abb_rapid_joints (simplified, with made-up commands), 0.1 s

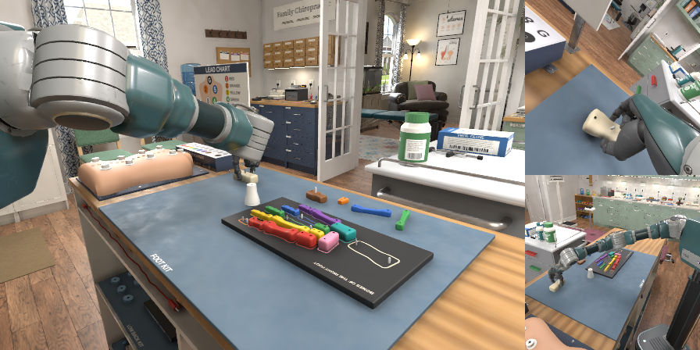R joints 64 34 -62 59 30 -77 72, 716 -322 37, -1 0 -100, 66 -75 0, 22, tips 15 20 124, 16 70 125, 6 44 69, -10 40 62, -21 40 56. Torso joints 722. Base. Camera -339 -373 362, 95 0 -30, -1 -100 -4
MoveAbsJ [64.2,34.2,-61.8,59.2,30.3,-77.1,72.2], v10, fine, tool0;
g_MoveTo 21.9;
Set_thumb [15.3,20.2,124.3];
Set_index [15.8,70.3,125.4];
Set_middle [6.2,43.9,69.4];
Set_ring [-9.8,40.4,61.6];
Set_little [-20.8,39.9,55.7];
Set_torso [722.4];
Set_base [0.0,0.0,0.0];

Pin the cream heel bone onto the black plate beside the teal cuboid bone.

MoveAbsJ [64.4,35.0,-61.5,60.9,30.5,-77.6,72.0], v80, fine, tool0;
g_MoveTo 6.9;
Set_thumb [16.1,33.4,121.5];
Set_index [16.7,56.3,122.4];
Set_middle [6.2,43.9,66.4];
Set_ring [-9.8,40.4,58.6];
Set_little [-21.0,39.6,54.2];
